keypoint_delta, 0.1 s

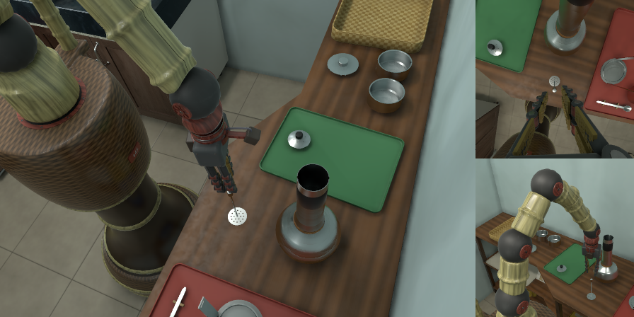R -114 713 403, 4 100 -1, -11 0 -99, 31. Base. Camera 930, -11 84 53, 99 13 0

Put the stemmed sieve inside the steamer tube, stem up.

R502528501492500500491500500 B500500500
